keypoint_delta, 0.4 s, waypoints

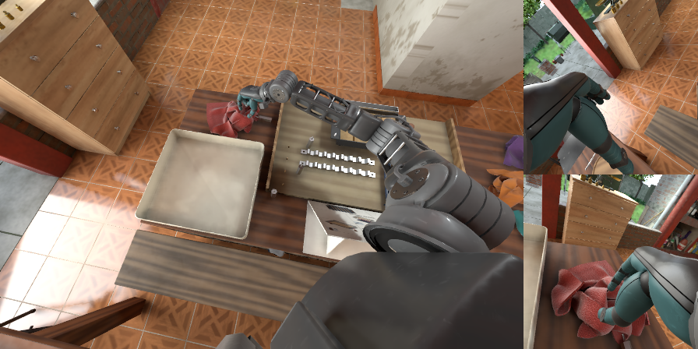R -67 616 526, -27 96 -6, -72 -15 68, 19, tips 15 23 124, 16 70 126, 6 44 75, -10 40 66. L -507 336 -254, 0 100 0, 77 0 -64, 96, tips 15 12 123, 21 -106 124, 4 -106 125, -13 -107 122. Base. Head -50 68. Camera 1562, 0 93 37, 100 0 0

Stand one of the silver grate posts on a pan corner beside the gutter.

R544519510465493508496496519t500500500i500500500m500500500r500500500 L500500500
